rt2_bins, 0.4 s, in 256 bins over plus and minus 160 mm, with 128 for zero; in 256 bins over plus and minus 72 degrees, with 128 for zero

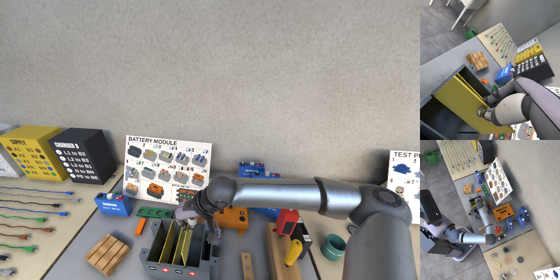R 424 -51 190, 5 -3 -100, 51 86 -1, 0, tips 13 33 105, 20 43 106, 5 45 104, -8 36 47. Base. Head -18 32. Camera 136 -29 669, 81 -26 -53, -30 -95 0

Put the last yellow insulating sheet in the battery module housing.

0 127 128 123 128 129 127 255 128 128 128 128 128 128 128 128 128 128 128 128 128 128 128 128 128
